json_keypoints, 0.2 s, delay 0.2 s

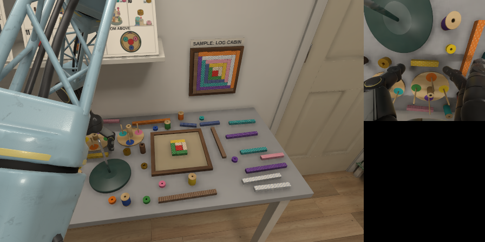R 582 322 52, 0 0 -100, -38 93 0, 94, tips 0 -60 175, 30 119 162, 0 57 178, -30 125 157. Camera 92 -165 679, 75 19 -63, 25 -97 1
{"arm": {"points": [582.1, 321.8, 171.8, 603.9, 268.9, 51.9, 560.6, 374.4, 51.7], "thumb": [0.0, -59.9, 175.4], "index": [30.3, 118.8, 162.1], "middle": [0.0, 57.4, 178.0], "ring": [-30.3, 125.0, 156.5]}}

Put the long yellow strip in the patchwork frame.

{"arm": {"points": [579.8, 321.2, 160.4, 601.5, 267.9, 40.6, 558.9, 374.3, 40.3], "thumb": [0.0, -60.6, 175.6], "index": [30.3, 124.3, 156.6], "middle": [0.0, 57.8, 178.0], "ring": [-30.3, 125.0, 156.6]}}
